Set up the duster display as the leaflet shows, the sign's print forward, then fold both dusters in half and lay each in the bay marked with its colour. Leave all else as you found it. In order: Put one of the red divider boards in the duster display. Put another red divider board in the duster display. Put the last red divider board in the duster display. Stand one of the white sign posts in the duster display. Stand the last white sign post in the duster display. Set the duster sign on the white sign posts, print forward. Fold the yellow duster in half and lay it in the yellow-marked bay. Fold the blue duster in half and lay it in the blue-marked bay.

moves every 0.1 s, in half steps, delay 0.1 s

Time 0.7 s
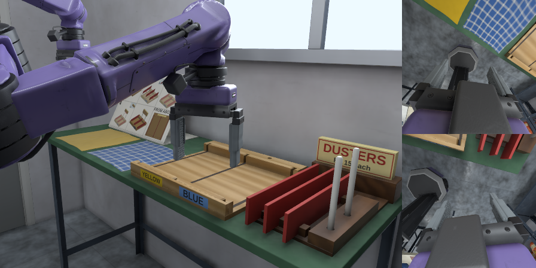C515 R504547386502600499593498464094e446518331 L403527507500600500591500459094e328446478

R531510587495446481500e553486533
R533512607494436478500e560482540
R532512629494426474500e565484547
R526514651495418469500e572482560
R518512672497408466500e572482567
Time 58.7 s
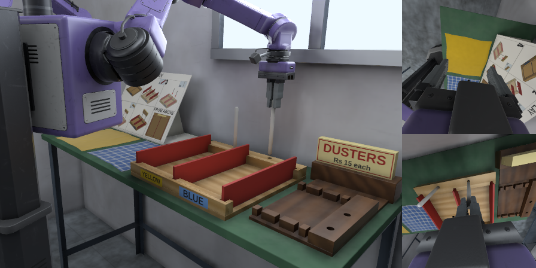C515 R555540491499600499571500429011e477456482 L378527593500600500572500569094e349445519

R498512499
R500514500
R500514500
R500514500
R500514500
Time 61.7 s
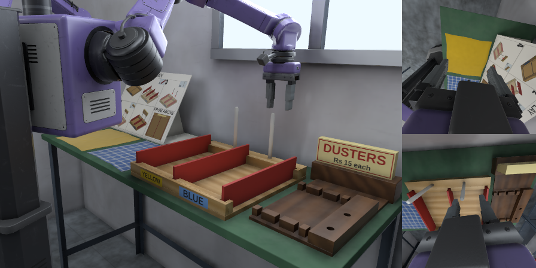C515 R560540488501600500581499442048e481456481 L378527593500600500572500569094e349445519

R551508467499452497500
R550508466500454496500
R550510466500454496500
R551510467500454496500
R553508468499454497500e546510480
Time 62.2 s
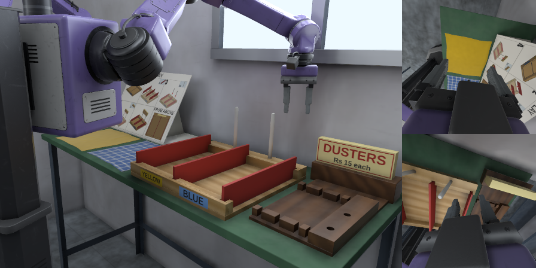C515 R571542481503600500596497473048e491456477 L378527593500600500572500569094e349445519

R551508467499452497500e546510480
R551508467499452497500e545510478
R550508466500454496500e546508473
R551508467500454496500e545510470
R551508467502454497500e546512469
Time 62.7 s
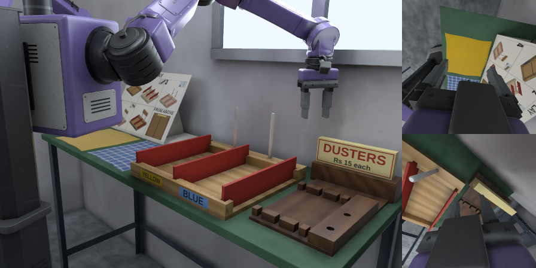C515 R582544474504600502600495508048e501458472 L378527593500600500572500569094e349445519

R551508467500454496500
R551510467500454496500
R551510467500454496500
R551508467500454496500
R551508467500454496500
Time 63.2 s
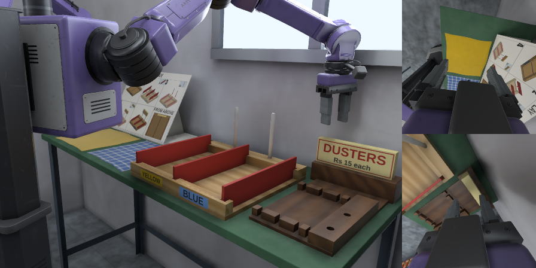C515 R593546467506600504591493541048e511461465 L378527593500600500572500569094e349445519

R549508468499456497500
R542508471501460498500
R534506478501468498500
R522504485501478498500
hold
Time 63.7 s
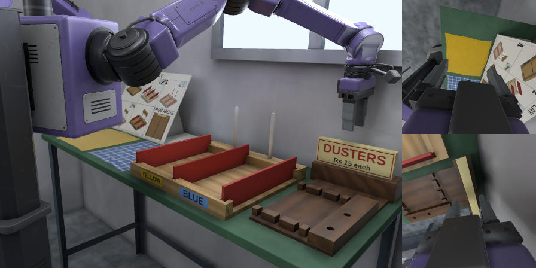C515 R602548461506600506574492566048e520465456 L378527593500600500572500569094e349445519

R504500498
hold
hold
hold
R502520501e503512511
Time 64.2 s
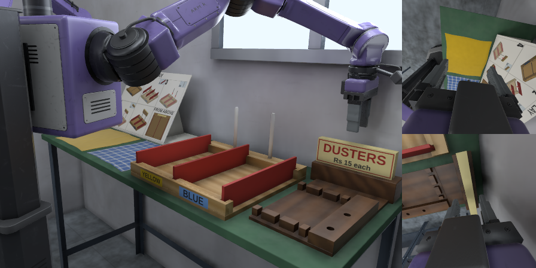C515 R604548460506600506571491570048e521466455 L378527593500600500572500569094e349445519

R503542502
R507562504498500499500
R506570506
R506566506
R504554505
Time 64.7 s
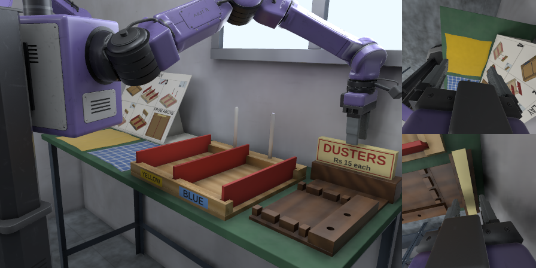C515 R605558460506600506571492570048e523471457 L378527593500600500572500569094e349445519

R502532504
R500516500501500498500
R500504500
hold
hold
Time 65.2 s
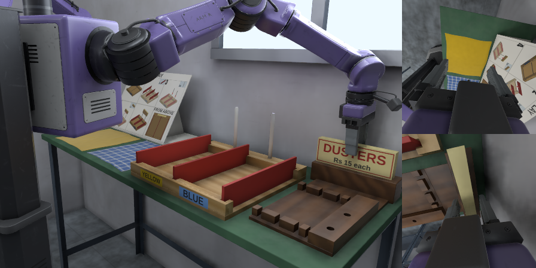C515 R605564461507600506571491570048e525474457 L378527593500600500572500569094e349445519

R500500500500500500460
R500500500500500500460
R500500500500500500469
hold
hold
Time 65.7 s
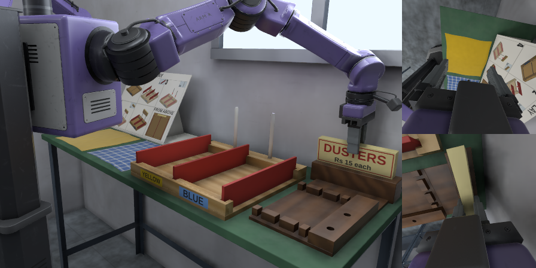C515 R605564461507600506571491570023e525474457 L378527593500600500572500569094e349445519

hold
R497472498
R492444498
R481410501e467448504
R466392506
R449386517497498501500
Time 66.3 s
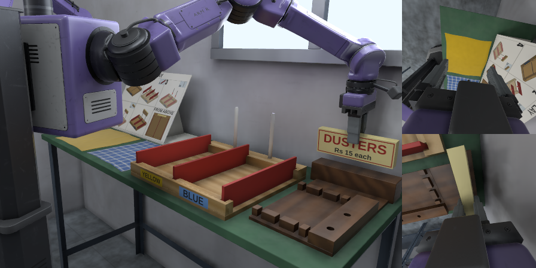C515 R604555461507600506571491570023e523470457 L378527593500600500572500569094e349445519

R432390525496500502500
R421402533495500504500
R411414541497500505500e416438525
R405430552497500505500e411448530
R399446562497500505500e408458535
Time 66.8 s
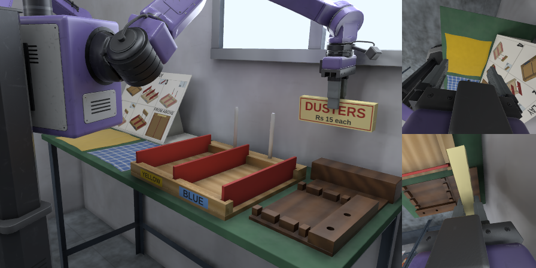C515 R589534467506600504571493570023e508454461 L378527593500600500572500569094e349445519

R396468572e410468536
R397482579497500505500e413478535
R396494583e415486534
R398498584497500505500
R398500584
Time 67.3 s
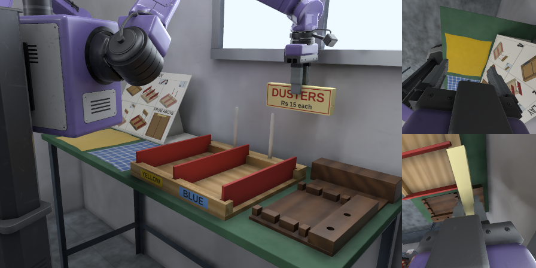C515 R568528483503600502571496570023e489448468 L378527593500600500572500569094e349445519

R398500584497498505500
R399500583
R405502577498500503500
R426510559498500503500e459498504
R449518540e481496496
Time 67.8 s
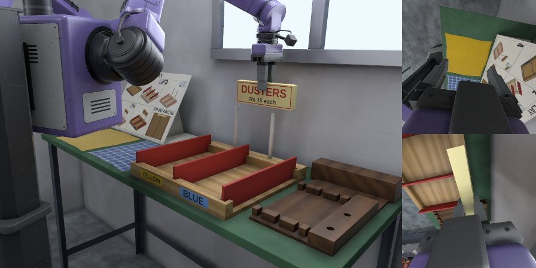C515 R547528500501600500571499571023e473447472 L378527593500600500572500569094e349445519

R475516520e502492489
R490510510e507492488
R496504502500500500500e506494490
hold
hold
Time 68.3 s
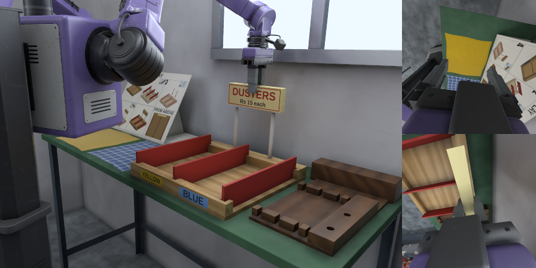C515 R543531503500600500571500571023e471445471 L378527593500600500572500569094e349445519

hold
R500498500
hold
R500500500
R501504503
R501508503498500499500
R501510503
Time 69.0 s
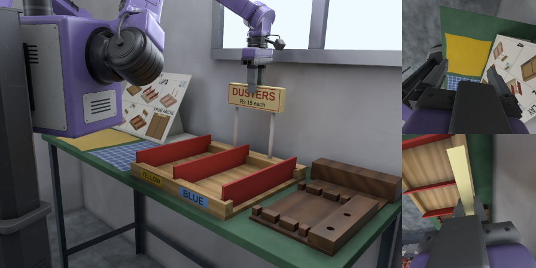C515 R543531504500600500571500571023e471445471 L378527593500600500572500569094e349445519

R500510500
R500510500
R498512499
R498512499
R498512499
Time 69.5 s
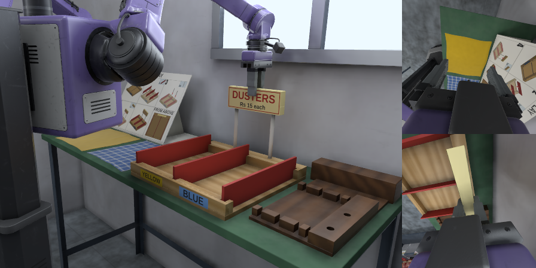C515 R543533504501600499571500571023e472446472 L378527593500600500572500569094e349445519

R500512500
R500512500
R500512500
R498510499
R498510499
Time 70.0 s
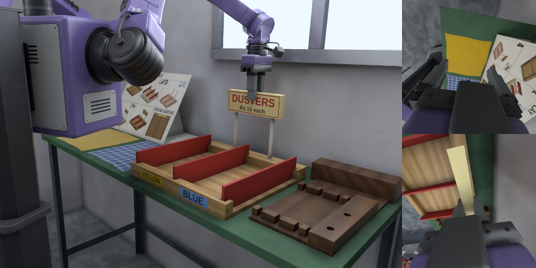C515 R543536504501600499571500571023e472447473 L378527593500600500572500569094e349445519

R498510499
R500512500
R500510500
hold
hold
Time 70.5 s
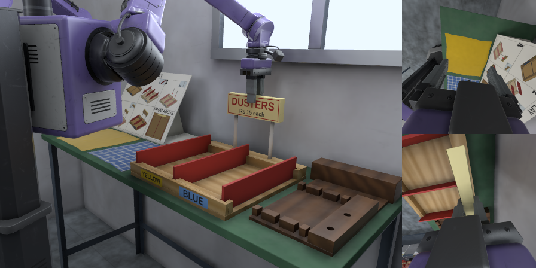C515 R543539504501600499571500571023e473447473 L378527593500600500572500569094e349445519

hold
R500502500500500500513 L500500500500500500460
L500500500500500500460
L500500500500500500460
L500498500500500500480
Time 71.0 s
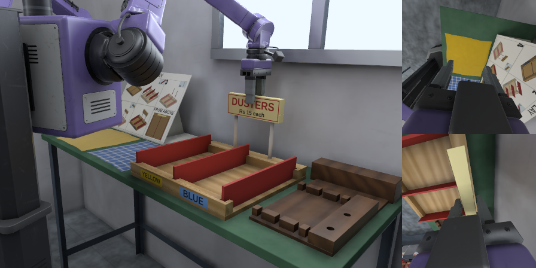C515 R542539504500600499571500571036e473447473 L378527593500600500572500569056e349445519

hold
hold
R501500498e508492491
Re529478466
Re549468443
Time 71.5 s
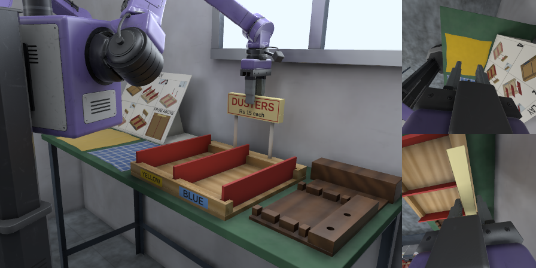C515 R542539504501600499571500571036e474447473 L378527593500600500572500569036e349445519

Re563466428
Re570472423
Re573480422
Re576490421
Re577498422
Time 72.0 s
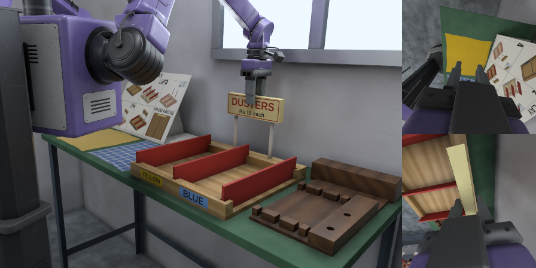C515 R543539503500600499571500571036e486441459 L378527593500600500572500569036e349445519

Re579508423
Re580516426
R500500500e580526426
Re581536429
Re581546432
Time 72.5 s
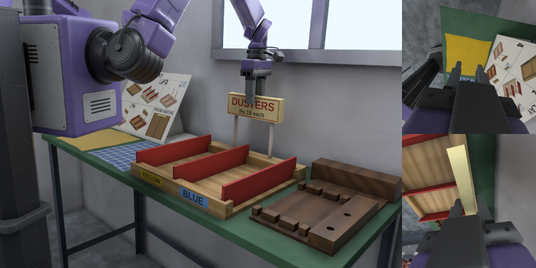C515 R542539504500600499571500571036e502443443 L378527593500600500572500569036e349445519

Re582556434
Re580566438
Re577576443
Re572586452
Re566592457
